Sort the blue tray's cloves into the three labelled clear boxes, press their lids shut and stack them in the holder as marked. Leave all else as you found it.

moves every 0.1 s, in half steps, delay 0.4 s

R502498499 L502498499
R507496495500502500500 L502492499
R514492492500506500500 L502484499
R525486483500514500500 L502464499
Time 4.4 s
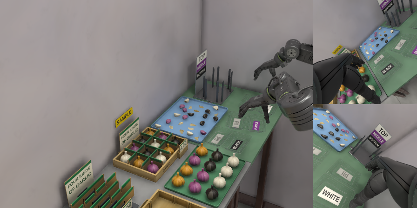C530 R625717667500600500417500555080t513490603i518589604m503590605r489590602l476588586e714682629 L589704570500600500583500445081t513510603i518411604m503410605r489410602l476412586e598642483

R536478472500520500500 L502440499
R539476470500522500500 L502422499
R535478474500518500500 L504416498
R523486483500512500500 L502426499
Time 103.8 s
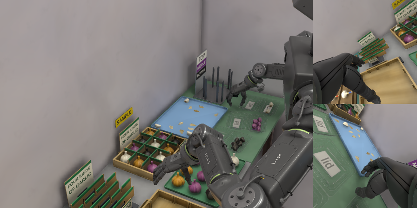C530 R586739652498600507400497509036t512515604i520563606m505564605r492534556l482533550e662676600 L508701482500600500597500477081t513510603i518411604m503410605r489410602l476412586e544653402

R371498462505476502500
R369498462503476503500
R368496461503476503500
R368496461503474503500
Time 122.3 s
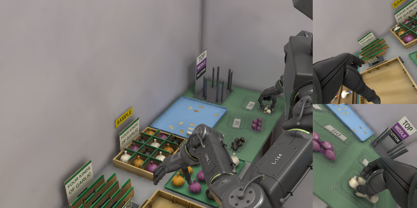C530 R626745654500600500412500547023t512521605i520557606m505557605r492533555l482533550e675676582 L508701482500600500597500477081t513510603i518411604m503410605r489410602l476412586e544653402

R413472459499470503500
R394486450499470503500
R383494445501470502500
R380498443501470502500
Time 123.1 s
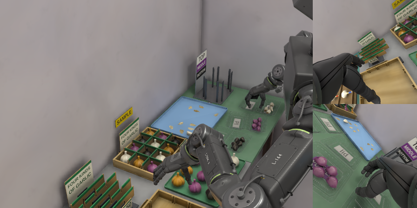C530 R608738646499600500403499526035t512515605i520563606m505564605r492533555l482533550e674674586 L508701482500600500597500477081t513510603i518411604m503410605r489410602l476412586e544653402

R380498443499470503500
R382498444499470503500
R382498444500470504500
R382498444500470504500
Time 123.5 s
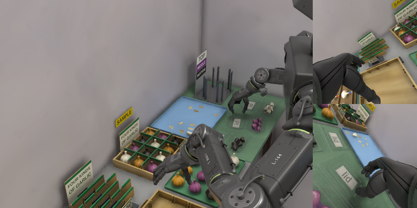C530 R586738636498600500400499507036t512515605i520563606m505564605r492533555l482533550e667678592 L508701482500600500597500477081t513510603i518411604m503410605r489410602l476412586e544653402

R381498444501470502500
R382498444501470502500
R388498448499472503500
R402500453499474503500
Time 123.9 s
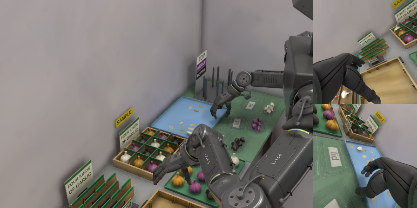C530 R565739627498600499401497489036t512515605i520563606m505564605r492533555l482533550e654682600 L507702482500600500597500477081t513510603i518411604m503410605r489410602l476412586e544653402

R423500463499480503500
R448500474499486503500
R472500486499492503500
hold
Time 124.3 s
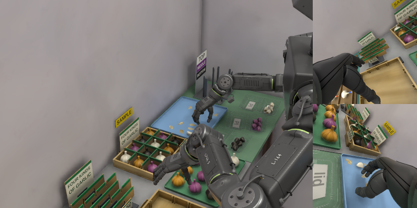C530 R544739617497600499404497472036t512515605i520563606m505564605r492533555l482533550e637686605 L507702482500600500597500477081t513510603i518411604m503410605r489410602l476412586e544653402

hold
hold
R495506493t500505500i500496500m500497500
R486516487i500495500m500495500
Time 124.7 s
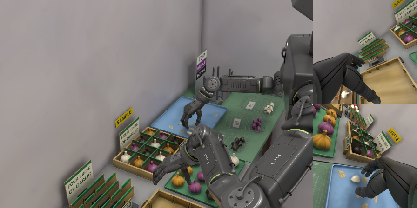C530 R533739612496600498408496462036t512515605i520563606m505564605r492533555l482533550e627688605 L507702482500600500597500477081t513510603i518411604m503410605r489410602l476412586e544652402

R481528482
R482534484t500504499m500499499
R488532488t500506499i500497499m500498499r500501498l500500499
R495526493t500504500i500494500m500496500r500501500l500500501
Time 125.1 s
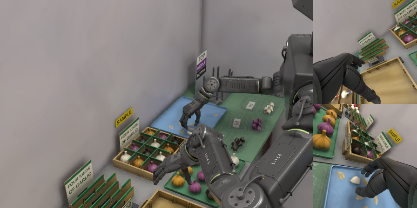C530 R532740611496600498408495462032t512517605i520562606m505563605r492533555l482533550e626688605 L508701482500600500597500477081t513510603i518411604m503410605r489410602l476412586e544652402

R499516498m500497501r500500501
R502508499t500502501i500496500m500497501l500500501
Rt500503500i500494500m500496500
R502502499t500505500i500494500m500495500
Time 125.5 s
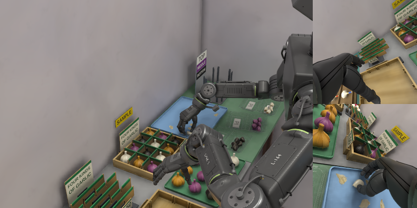C530 R529745609496600498408495462022t513523604i520557605m505559604r492534554l482533549e622691603 L507702482500600500597500477081t513510603i518411604m503410605r489410602l476412586e544652402

Rt500506500i500494500m500495500
Rt500501499i499500499m500495500
Rt500501499m500495500
Rm500495500
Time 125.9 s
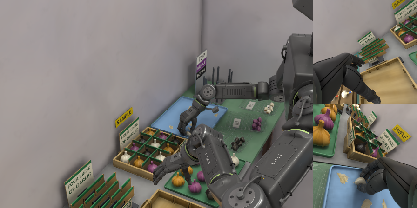C530 R529747609496600498408495462015t513525605i520551606m505554605r492534556l482533550e622691602 L508701482500600500597500477081t513510603i518411604m503410605r489410602l476412586e544652402

Ri500499500m500499500
R502500499t500506499i500496499m500499499r500500499l501500499
R504490498500504500500r500500497l501500498
R507474501500508500500t500507499
